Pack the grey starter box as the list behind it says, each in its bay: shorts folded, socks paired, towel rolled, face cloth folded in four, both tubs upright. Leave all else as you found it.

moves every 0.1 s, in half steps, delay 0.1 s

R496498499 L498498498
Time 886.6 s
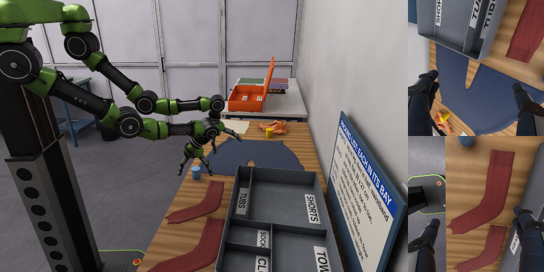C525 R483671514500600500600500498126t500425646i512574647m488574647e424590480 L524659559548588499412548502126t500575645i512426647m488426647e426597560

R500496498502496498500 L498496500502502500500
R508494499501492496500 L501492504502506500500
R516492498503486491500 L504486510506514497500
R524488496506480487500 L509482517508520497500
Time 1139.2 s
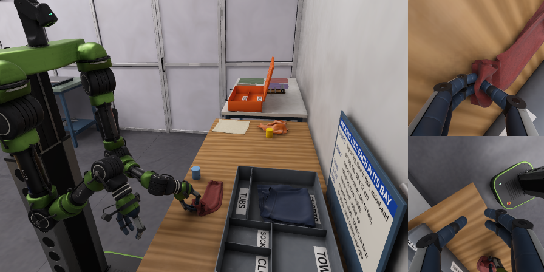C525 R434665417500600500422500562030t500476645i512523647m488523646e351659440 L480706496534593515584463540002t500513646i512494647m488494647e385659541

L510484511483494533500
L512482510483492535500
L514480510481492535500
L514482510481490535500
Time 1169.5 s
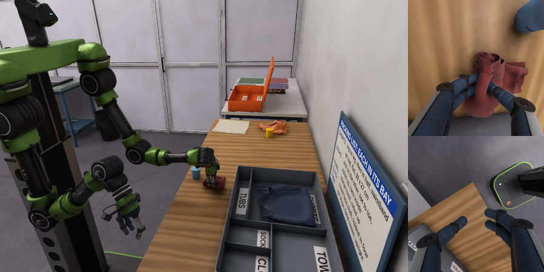C525 R434665417500600500422500562030t500476645i512523647m488523646e351659440 L503701534501600505529494596009t500523644i512497647m488497646e414651538

L503486522463500512500
L504488524461500512500
L504488524461500512500
L504488526461500512500
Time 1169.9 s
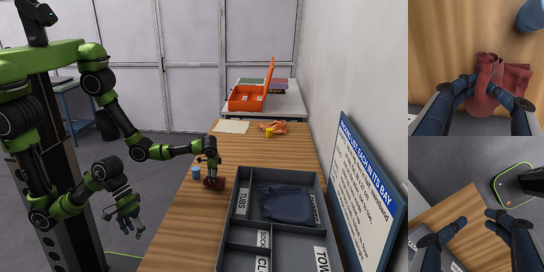C525 R434665417500600500422500562030t500476645i512523647m488523646e351659440 L504699537494598482528519594009t500522644i512496648m488496646e417651543

L506488523461500512500
L504490526461500510500
L504494526461500510500
L504498528463500512500
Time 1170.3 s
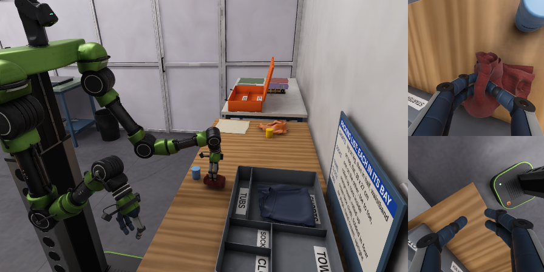C525 R434665417500600500421500562030t500476645i512523647m488523646e351659440 L505697541487590459526543587008t500521644i512496648m488496647e422648549

L507504529463500512500
L507508531461500512500
L507510531461500510500
L507508529463500510500t500478491
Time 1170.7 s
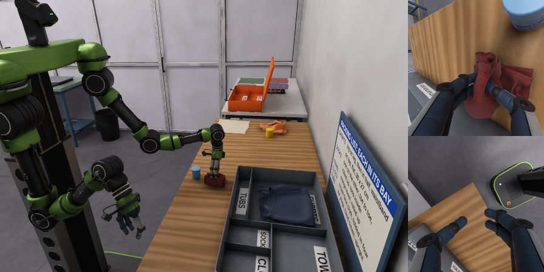C525 R434665417500600500421500562030t500476645i512523647m488523646e351659440 L506698546481577439522564574008t500520643i512495648m488496647e428644555

L504506528467500509500m500519489
L504504524473500508500i500523487
L503504518479500505500
L502502512486500504500
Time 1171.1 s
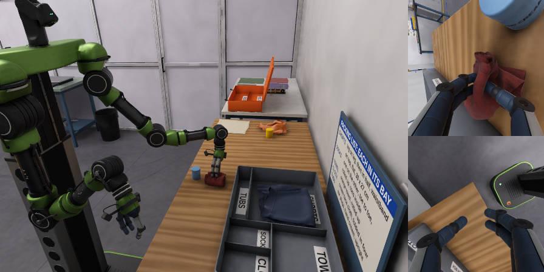C525 R434665417500600500422500562030t500476645i512523647m488523646e351659440 L507699550477563426518578560008t500520643i512495648m488496647e434639561

hold
hold
hold
hold
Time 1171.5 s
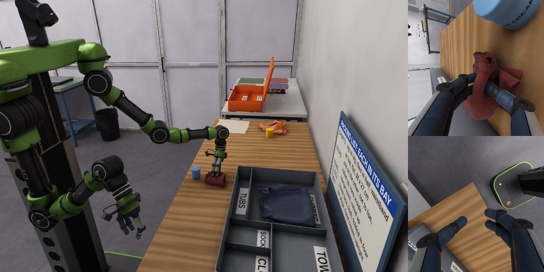C525 R434665417500600500421500562030t500476645i512523647m488523646e351659440 L508700551476559423517581557008t500520643i512495648m488496647e436638563

hold
hold
L497498496
hold
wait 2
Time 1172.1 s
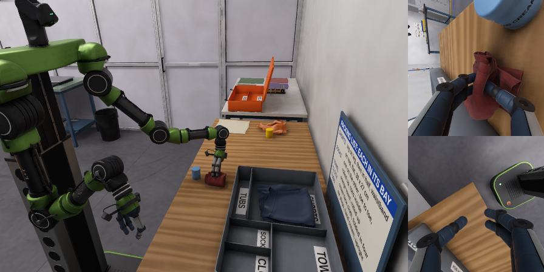C525 R434665417500600500422500562030t500476645i512523647m488523646e351659440 L508700551476559423517581557008t500520643i512495648m488496647e435638562

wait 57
L499498506
L500500512
L501500520
L503500520
L502500514
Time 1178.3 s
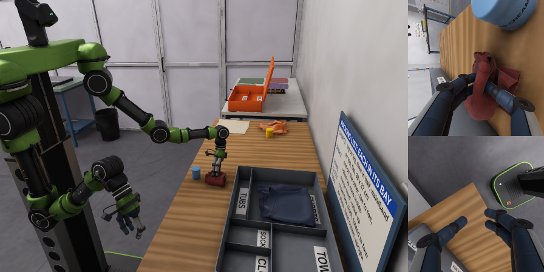C525 R434665417500600500422500562030t500476645i512523647m488523646e351659440 L508700553476559423517581556007t500520643i512495648m488495647e437637564

hold
hold
hold
hold
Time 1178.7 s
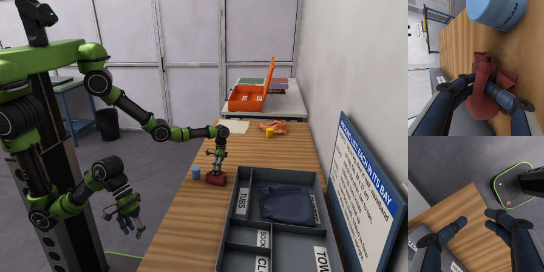C525 R434665417500600500421500562030t500476645i512523647m488523646e351659440 L508700555476559423517581557007t500520643i512495648m488495647e437636564

hold
L498500502513500494500
L499502504527500490500t500483494i500516490m500513492
L499500504539500488500t500496499i500497496m500495497
L501496504541500488500t500509502i500484498m500478500
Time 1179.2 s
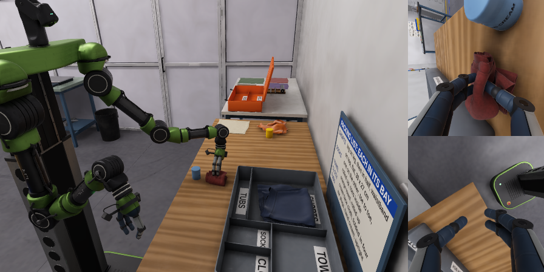C525 R434665417500600500422500562030t500476645i512523647m488523646e351659440 L509701555478567429520574564008t500520643i512494648m488495647e433640561

L501496506541500488500t500512503i500478499m500480500
L501496508541500488500t500514502i500475499m500476500
L501498508543500487500t500508501i500484500m500487500
L501498508543500487500t500502500i500493500m500494500
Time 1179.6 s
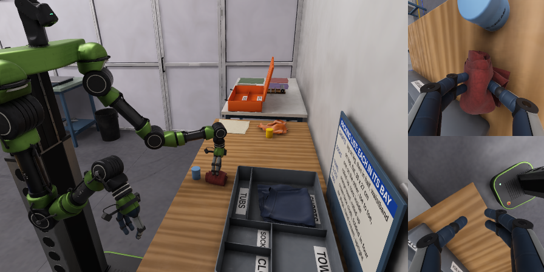C525 R434665417500600500422500562030t500476645i512523647m488523646e351659440 L509701557484584449524554581043t500532646i512471646m488471647e428645556

L499502506541500488500i500500501
L499502506541500488500i500501500m500501500
L499504506541500488500
L501504504543500487500i500501500
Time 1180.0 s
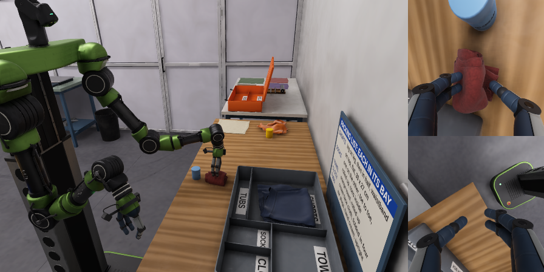C525 R434665417500600500421500562030t500476645i512523647m488523646e351659440 L510702559491596472528529592047t500532646i512468647m488468647e423648551

L500506502542500485500
L498504502539500488500
L498502500527500492500m500501500
hold
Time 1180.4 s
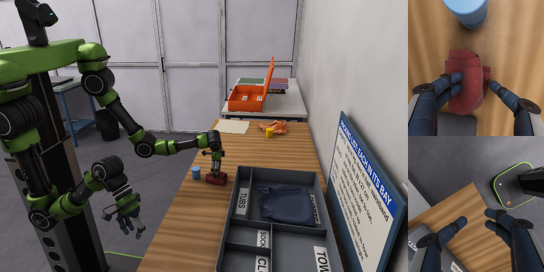C525 R434665417500600500422500562030t500476645i512523647m488523646e351659440 L510703560499600496529504596047t500532646i512469647m488468647e419650547

L498502500
hold
Lm500501500
hold
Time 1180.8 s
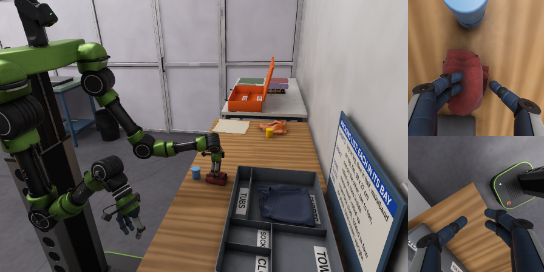C525 R434665417500600500422500562030t500476645i512523647m488523646e351659440 L510703560500600500529501596046t500532646i512469647m488469647e419650546

Lm500502500
hold
Li500501500
L498498500t500505500i500495500m500496500
L498494500t500513500i500485500m500485500
L498488500t500521500i500473499m500473499
L498482500t500525500i500464497m500464497
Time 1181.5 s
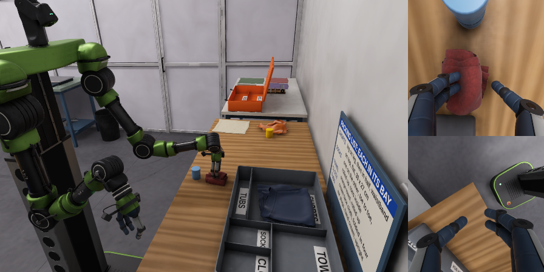C525 R434665417500600500421500562030t500476645i512523647m488523646e351659440 L510702560500600500529501596070t500543646i512457647m488457647e419650546

L498474500i500468496m500468496
L500468500i500489499m500490499
L498464498i500504501m500504501
L497464496i500509502m500509502
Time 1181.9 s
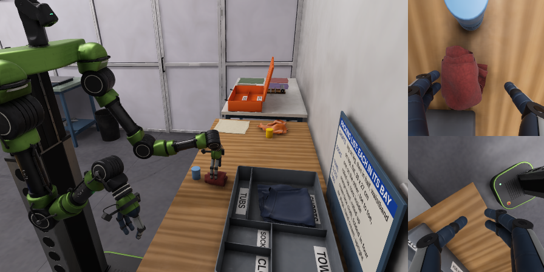C525 R434665417500600500422500562030t500476645i512523647m488523646e351659440 L510697560500600500529500596111t500561646i512432645m488433645e419650546

L495464495i500507502
L494466489500498500500i500503501
L492468485
L491470483500498500500
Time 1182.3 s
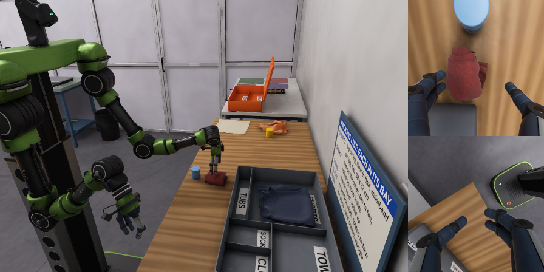C525 R434665417500600500422500562030t500476645i512523647m488523646e351659440 L509691559500600500528500596106t500561646i512439647m488438646e419650546

L489470481500498500500
L489472483500496500500
L492474485
L494480487
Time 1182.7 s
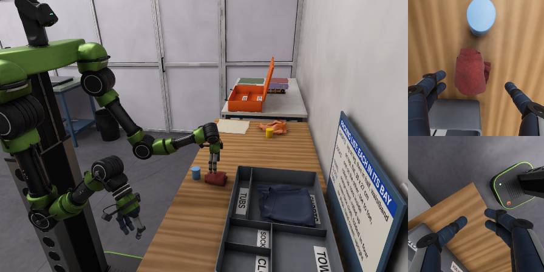C525 R434665417500600500422500562030t500476645i512523647m488523646e351659440 L508686556500600500526500596106t500561646i512439647m488439646e419650545

L495484491500498500500
hold
hold
hold
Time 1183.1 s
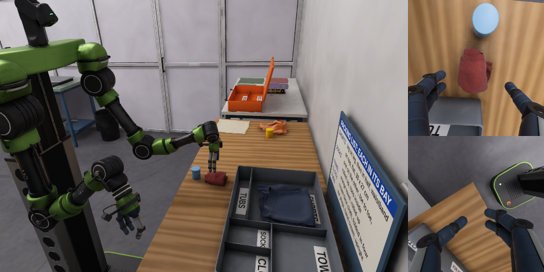C525 R434665417500600500421500562030t500476645i512523647m488523646e351659440 L508685555500600500525500597106t500561646i512439647m488439646e419650544

L500504498t500502500i500499500m500499500
L506538497500498500500t500507500i500494500m500494500
L512574496
L512596498498498500500
L508594499i500499500
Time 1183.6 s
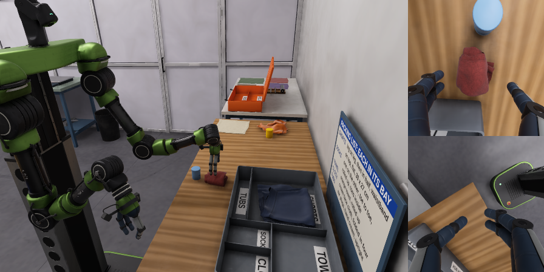C525 R434665417500600500422500562030t500476645i512523647m488523646e351659440 L509693554500600500525500597117t500568646i512433647m488433646e420649544

L502576500
L498556498
L496536499
L496522501
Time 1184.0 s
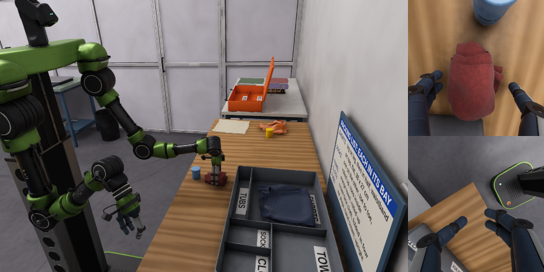C525 R434665417500600500422500562030t500476645i512523647m488523646e351659440 L510706554499600499524501597119t500568646i512433647m488432646e420650544

L498510500
hold
hold
hold
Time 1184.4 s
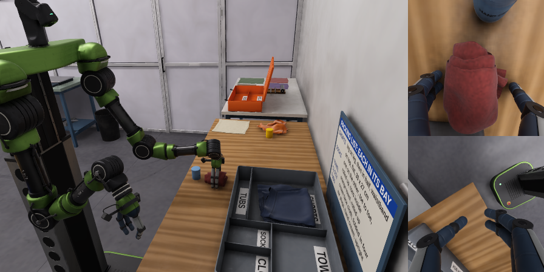C525 R434665417500600500422500562030t500476645i512523647m488523646e351659440 L510708554500600499524501597119t500568646i512433647m488432646e419650544

Lt500492500i500508500m500510501
Lt500488500i500512500m500513501
Lt500489500i500511500m500513500
Lt500489500i500511500m500511500
Lt500489500i500512500m500511500
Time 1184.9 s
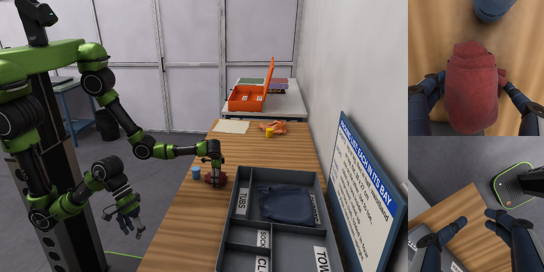C525 R434665417500600500422500562030t500476645i512523647m488523646e351659440 L510708554500600499524501597093t500556646i512445647m488446647e419650544

Lt500489500i500512500m500512500
Lt500489500i500512500m500512500
Lt500489500i500512500m500512500
Lt500489500i500512500m500512500
